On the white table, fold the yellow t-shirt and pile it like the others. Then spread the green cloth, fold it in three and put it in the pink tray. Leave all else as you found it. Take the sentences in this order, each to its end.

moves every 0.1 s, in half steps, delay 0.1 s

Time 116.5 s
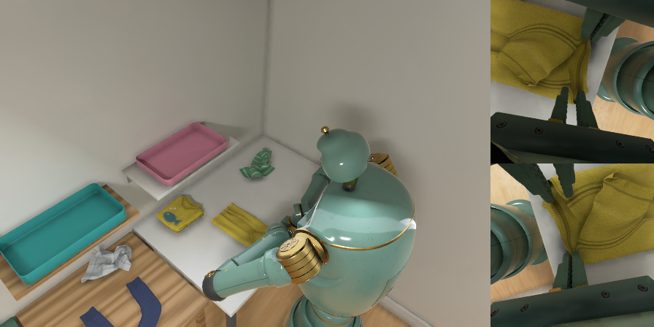C542 R538832488476597503427480566003e591772547 L522830470494597523574520436013e473775408

L507496490485500502500
L505496489485500502520
L505498491485500502500
L505500491485500502500
L504504495489500501500
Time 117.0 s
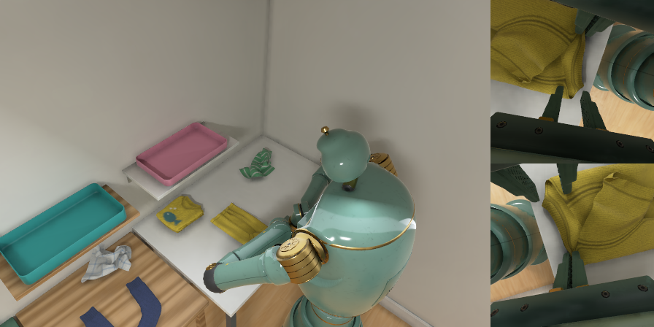C542 R538832489476597503427480566003e591772547 L524829468493599510574512434030e474774414

L501508498
L500510500
L500510500
L500506500
hold
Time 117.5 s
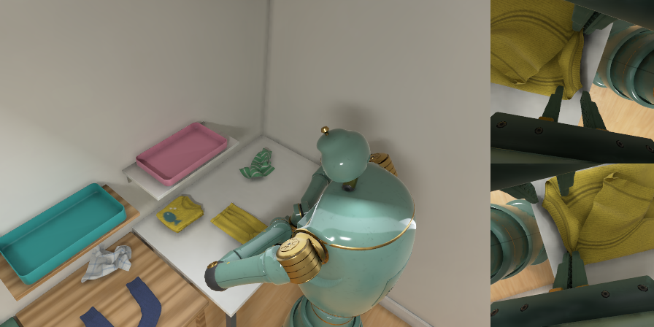C542 R538832489476597503427480566003e591772547 L524831467492600506574510434030e474775416

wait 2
L500502500
L500506500
L500506500
L500504500
L500504500
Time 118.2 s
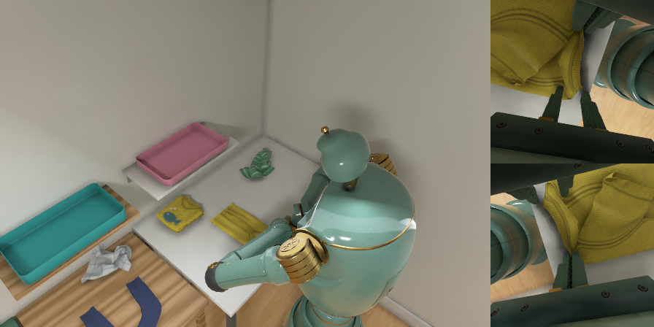C542 R538832489476597503427480566003e591772547 L524832467492599506574510434030e475775415

L500506500
L500506500
hold
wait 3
L500504500500500500496
L498504501
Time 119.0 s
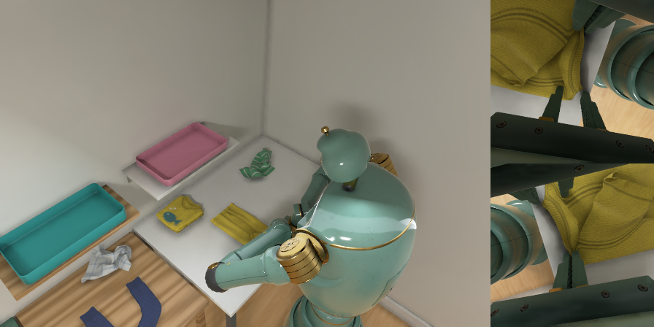C542 R538832488476597503427480566003e591772547 L524833467492600506574510434030e475775415

L497504503500500500497
L497502503
L498504501500500500496
L497504503
L498504501500498500496
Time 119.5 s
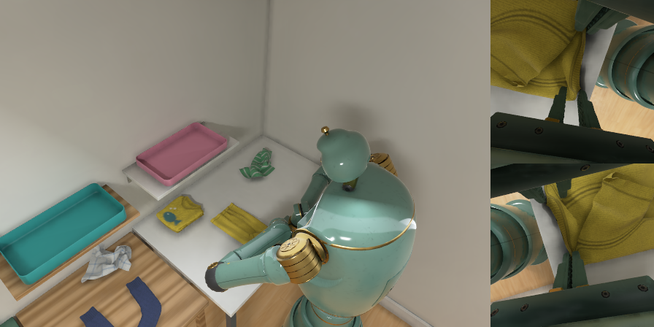C542 R538832489476597503427480566003e591772547 L523833468492599506574510433019e475775415

L495504503
L495504503500500500496
hold
L497504503498500499493
L494504505498500499494
